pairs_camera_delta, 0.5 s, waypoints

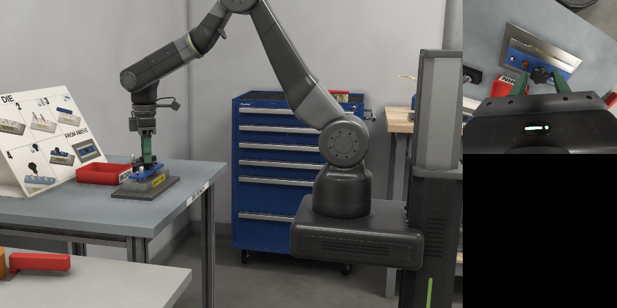R -241 7 1477, 0 98 22, 26 21 -94, 52. Base. Camera 428, 0 -98 -22

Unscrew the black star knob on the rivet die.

position x=+0 y=+3 z=+1 rotation rx=+0.2 ry=-0.6 rz=+0.5 grip=-28 | base forward=+0 left=-1 turn_left=+0.1
